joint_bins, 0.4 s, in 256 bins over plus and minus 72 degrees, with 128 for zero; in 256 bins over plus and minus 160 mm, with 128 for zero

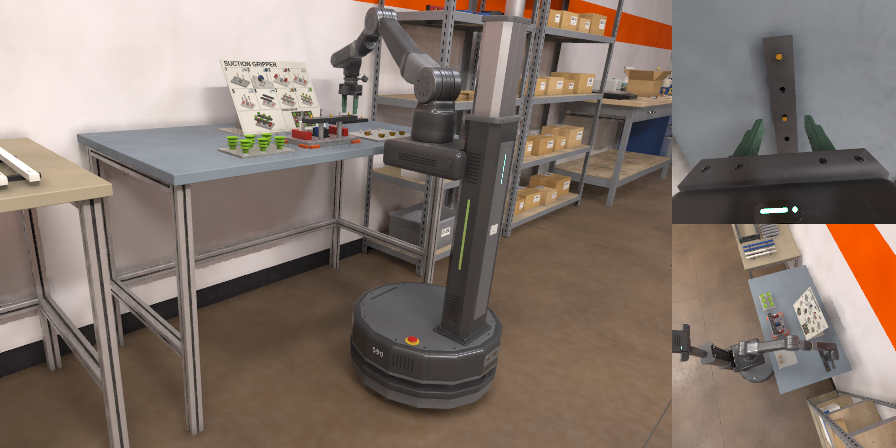R joints 18 68 38 0 74 -107, 721 -284 905, 0 -1 -100, -100 1 0, 58. Torso joints 490. Base. Camera -880 1415 1153, 66 -68 -33, -70 -71 5

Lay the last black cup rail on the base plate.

128 127 129 128 128 128 134 128 128 128 128
